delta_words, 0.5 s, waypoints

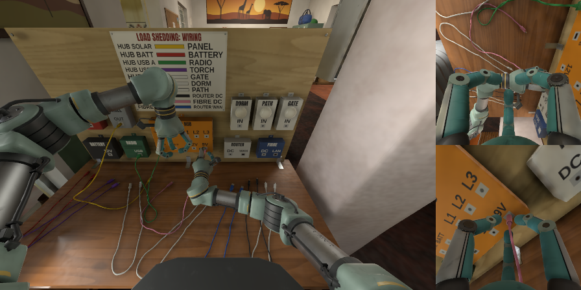R -66 467 570, 1 0 100, 18 98 0, 27, tips 0 -22 147, 18 11 146, -18 11 146. L -159 341 417, 0 100 0, -51 0 86, 26, tips 0 21 132, 18 -10 132, -19 -10 132. Base. Head 0 36. Camera 609, 0 59 81, 100 0 0

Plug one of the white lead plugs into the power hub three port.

R right 46 up 53 near 69 ccw 4 open 6t500498500i503501501m497501501 L right 0 close 1t500500500i500500500m500500500
